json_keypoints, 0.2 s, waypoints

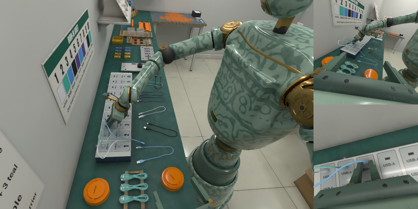R 632 -98 66, 53 -1 -85, -5 -100 -2, 21. L 408 312 227, 22 -95 -21, -97 -23 -1, 110. Base. Camera 532 495 717, -17 -73 -66, -99 15 9
{"right": {"points": [567.9, -97.3, 167.4, 632.5, -77.8, 66.1, 630.6, -119.1, 65.4]}, "left": {"points": [381.5, 426.6, 252.1, 345.0, 297.5, 226.8, 471.6, 326.9, 228.0]}, "base": [0.0, 0.0, 0.000]}

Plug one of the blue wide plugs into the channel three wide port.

{"right": {"points": [572.2, -96.1, 169.0, 636.7, -78.0, 67.3, 634.8, -119.3, 67.2]}, "left": {"points": [381.4, 426.5, 251.9, 345.0, 297.5, 226.7, 471.6, 326.9, 227.9]}}
